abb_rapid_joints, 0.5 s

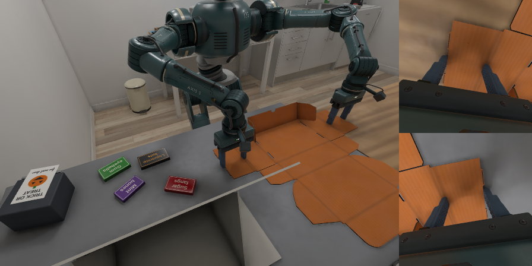R joints 95 40 -112 81 99 -70 39, 533 -237 15, 0 4 -100, 0 -100 -4, 69. L joints 96 40 -114 81 100 -69 38, 533 246 15, 0 -4 -100, 0 -100 4, 69. Torso joints 376. Base. Camera 903 -503 489, -72 30 -63, 42 91 -5
T_ROB_R: MoveAbsJ [94.8,39.9,-112.2,81.4,98.7,-70.0,39.2], vmax, fine, tool0;
T_ROB_R: g_MoveTo 68.5;
T_ROB_L: MoveAbsJ [96.2,40.2,-114.3,81.1,100.1,-69.3,37.9], vmax, fine, tool0;
T_ROB_L: g_MoveTo 68.7;
Set_torso [375.6];
Set_base [0.0,0.0,0.0];

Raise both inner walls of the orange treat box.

T_ROB_R: MoveAbsJ [96.2,39.6,-110.9,81.9,100.0,-71.9,39.2], vmax, fine, tool0;
T_ROB_R: g_MoveTo 66.4;
T_ROB_L: MoveAbsJ [98.9,37.5,-114.3,82.2,99.1,-73.2,41.5], vmax, fine, tool0;
T_ROB_L: g_MoveTo 66.5;
Set_base [0.0,0.2,0.0];
